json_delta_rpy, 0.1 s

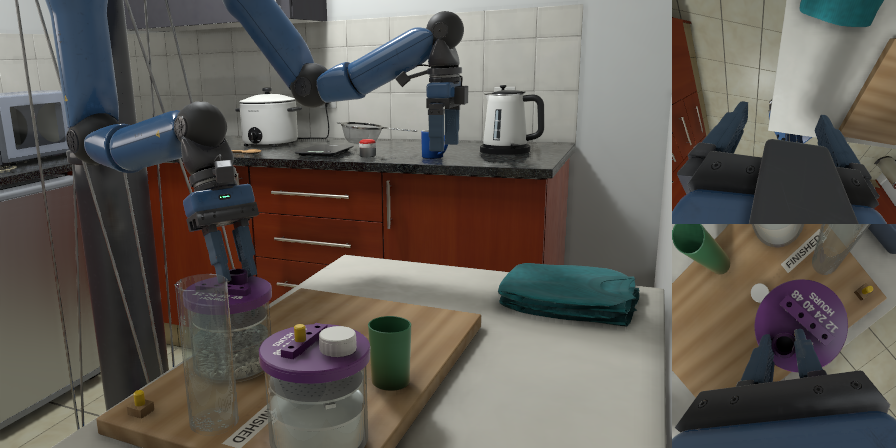R 457 -343 160, 34 -20 -92, -52 -86 0, 31. L 596 230 280, 0 0 -100, 0 -100 0, 94. Base. Camera 996 -1082 456, -44 87 -25, 90 44 -4

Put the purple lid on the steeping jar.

{"right": {"grip": 0.48}}
